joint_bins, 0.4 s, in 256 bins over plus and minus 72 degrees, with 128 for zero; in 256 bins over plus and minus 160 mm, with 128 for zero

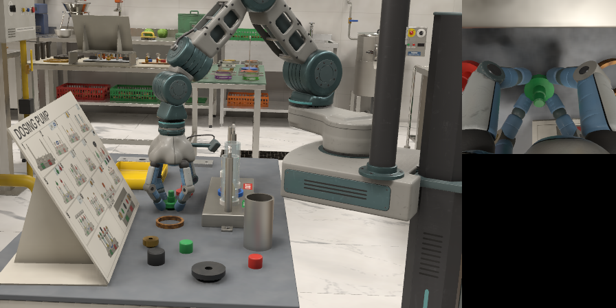R joints 28 -89 37 108 0 35 -13, 395 251 19, 0 0 -100, 28 96 0, 36, tips 0 -27 157, 27 0 157, 0 28 157, -27 0 157. Torso joints 593. Base. Camera -407 1343 463, 49 -84 -24, -86 -51 3

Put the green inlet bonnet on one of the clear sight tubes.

128 128 118 129 128 137 128 33 128 128 128 128 128 128 128 128 128 128 128 128 128 128 128 128
